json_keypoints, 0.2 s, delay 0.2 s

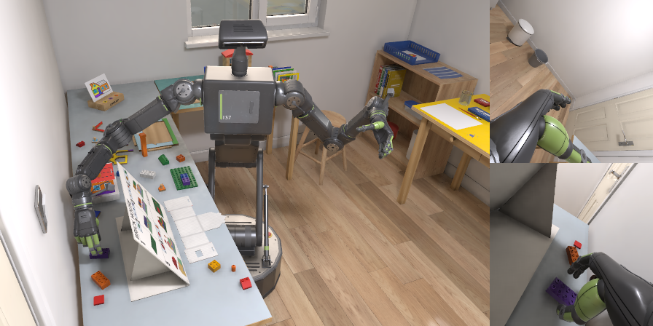R 540 -490 50, 4 13 -99, 97 23 7, 57, tips 15 11 124, 23 83 125, 7 83 125, -10 41 66, -22 39 59. L 353 466 387, 67 -74 -5, -68 -64 35, 96, tips 15 12 123, 21 -106 124, 4 -106 125, -13 -107 122, -28 -104 102. Base. Camera 1574 -29 1109, -83 3 -56, 2 100 3
{"right": {"points": [534.7, -505.3, 169.1, 502.3, -498.9, 47.4, 577.3, -480.9, 53.0], "thumb": [15.1, 10.7, 124.2], "index": [23.5, 83.2, 125.5], "middle": [6.6, 82.8, 125.2], "ring": [-9.8, 40.5, 65.8], "little": [-21.5, 38.8, 59.1]}, "left": {"points": [272.0, 554.5, 392.7, 313.4, 428.7, 407.3, 392.2, 503.4, 366.5], "thumb": [15.0, 12.0, 123.1], "index": [21.1, -105.6, 124.2], "middle": [4.0, -106.2, 125.3], "ring": [-12.6, -106.9, 121.5], "little": [-28.2, -104.4, 102.2]}, "base": [0.0, 0.0, 0.000]}

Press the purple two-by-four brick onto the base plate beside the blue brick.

{"right": {"points": [535.5, -505.2, 163.9, 508.5, -498.5, 42.4, 573.5, -482.8, 47.4], "thumb": [15.1, 16.7, 124.3], "index": [23.5, 78.2, 125.5], "middle": [6.6, 77.8, 125.2], "ring": [-9.8, 40.3, 65.1], "little": [-21.5, 38.9, 58.9]}, "left": {"points": [271.7, 554.4, 392.7, 313.1, 428.6, 407.5, 391.9, 503.2, 366.6]}, "base": [-0.1, 0.0, 0.000]}
